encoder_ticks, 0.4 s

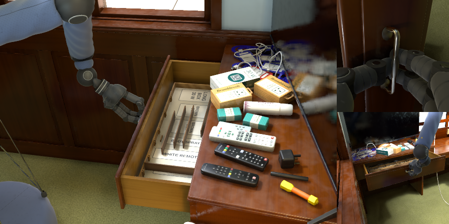R joints 106 3 -137 116 -77 -43 48, 776 -76 766, 73 -24 -64, -61 20 -77, 0, tips 0 -6 173, 15 5 176, -15 5 176. Torso joints 595. Base. Camera 807 -1457 1823, 4 79 -61, 99 -10 -7
3256,2084,494,3366,1169,1560,2591,0,0,-6,173,15,5,176,-15,5,176,595,0,0,2048

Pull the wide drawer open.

3286,1986,479,3458,1139,1628,2761,0,0,24,153,15,-19,161,-15,-19,162,595,0,0,2048
